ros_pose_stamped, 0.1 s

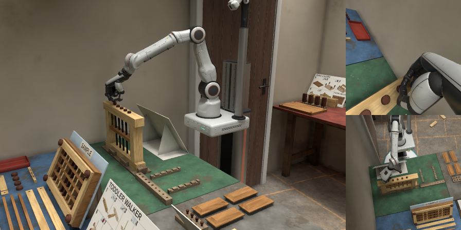R 618 -228 1102, 0 0 -100, 50 -86 0, 0, tips 24 57 155, 26 75 158, 9 61 105, -14 57 94, -30 55 85. Base. Camera 1351 1583 1595, -52 -81 -29, -84 54 0
pose: {position: {x: 0.6183, y: -0.2285, z: 1.1020}, orientation: {x: 0.965, y: 0.260, z: 0.001, w: 0.001}}
gripper: {position: 0.0000}
thumb: {thumb_x: 0.0243, thumb_y: 0.0569, thumb_z: 0.1553}
index: {index_x: 0.0262, index_y: 0.0750, index_z: 0.1578}
middle: {middle_x: 0.0091, middle_y: 0.0613, middle_z: 0.1050}
ring: {ring_x: -0.0137, ring_y: 0.0574, ring_z: 0.0939}
little: {little_x: -0.0301, little_y: 0.0550, little_z: 0.0848}
base: {forward: 0.0000, left: 0.0000, turn_left: 0.000}

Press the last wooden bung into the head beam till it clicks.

pose: {position: {x: 0.6183, y: -0.2281, z: 1.0942}, orientation: {x: 0.965, y: 0.260, z: 0.001, w: 0.001}}
thumb: {thumb_x: 0.0244, thumb_y: 0.0587, thumb_z: 0.1533}
index: {index_x: 0.0273, index_y: 0.0710, index_z: 0.1557}
middle: {middle_x: 0.0091, middle_y: 0.0613, middle_z: 0.1010}
ring: {ring_x: -0.0137, ring_y: 0.0574, ring_z: 0.0899}
little: {little_x: -0.0291, little_y: 0.0550, little_z: 0.0808}
base: {forward: 0.0001, left: 0.0000, turn_left: 0.000}
